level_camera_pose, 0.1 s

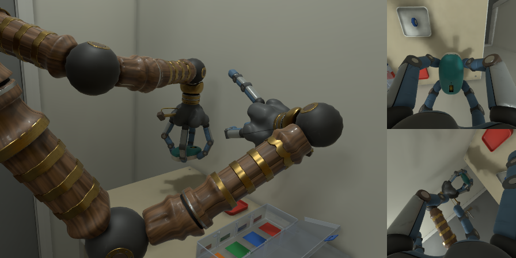R 146 253 806, -34 33 88, -89 17 -41, 23, tips 0 -22 176, 145 0 158, 0 21 176, -144 0 159. L 7 425 1024, 0 100 0, -98 0 19, 71, tips 0 46 177, 46 -1 177, 1 -45 177, -44 1 177. Camera 1366, 2 31 95, 100 -7 0
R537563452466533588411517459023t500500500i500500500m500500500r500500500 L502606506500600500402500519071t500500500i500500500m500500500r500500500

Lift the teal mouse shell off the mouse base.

R537568453469548582412519456010t500497502i501500499m500504503r498500499 L499617511500600500401500515055t502469485i456522473m478541477r540480478
